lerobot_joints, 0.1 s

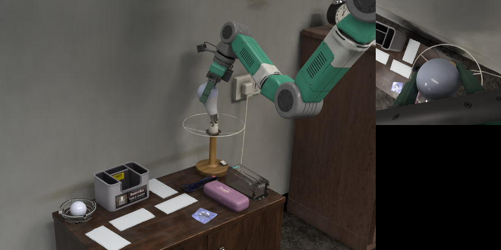R joints -12 26 20 91 12 -103 -42, 561 42 684, 24 31 -92, 64 -76 -9, 67. Torso joints 10. Base. Camera -751 1106 1269, 74 -56 -38, -60 -80 1
{"j1.pos": -11.7, "j2.pos": 25.6, "j3.pos": 19.8, "j4.pos": 91.0, "j5.pos": 11.6, "j6.pos": -103.0, "j7.pos": -42.3, "grip.pos": 61, "t1.pos": 9.6, "forward.pos": 0.0, "left.pos": 0.0, "turn_left.pos": 0.0}

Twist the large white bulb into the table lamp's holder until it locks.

{"j1.pos": -11.8, "j2.pos": 25.5, "j3.pos": 19.7, "j4.pos": 90.5, "j5.pos": 11.5, "j6.pos": -102.2, "j7.pos": -42.3, "grip.pos": 52, "t1.pos": 9.6, "forward.pos": 0.0, "left.pos": 0.1, "turn_left.pos": 0.0}
